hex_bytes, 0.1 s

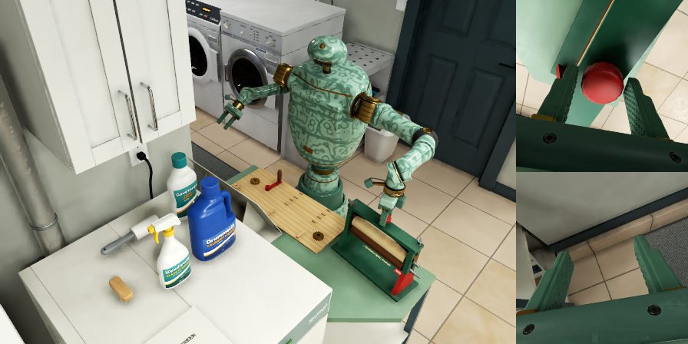R -185 1223 2003, -64 65 -42, -55 -1 83, 62. L 462 1034 1076, 0 100 0, 57 0 82, 47. Base. Camera 2098, 1 61 79, 100 -1 0

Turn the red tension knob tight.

8008008008008008006FF8027FC8027FC7F455591D800800800
